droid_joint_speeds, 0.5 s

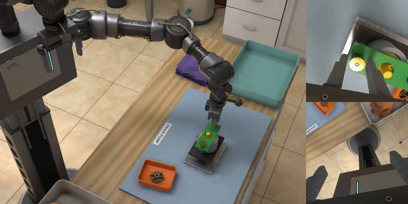R joints 158 -2 -98 95 -65 67 -162, 314 38 1473, 0 0 -100, 0 -100 0, 110. L joints 87 48 -106 57 -73 8 129, 572 529 1001, 0 0 -100, 47 -88 0, 33. Torso joints 889. Base. Camera 1213 -418 2281, -51 47 -72, 69 73 -1

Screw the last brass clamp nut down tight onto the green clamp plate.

[0.00, 0.00, 0.00, 0.00, 0.00, 0.00, 0.00, 0.00, 0.19, -0.03, -0.49, 0.12, 0.28, 0.24, -2.03, 0.83, 0.001, 0.000, 0.000, 0.000]
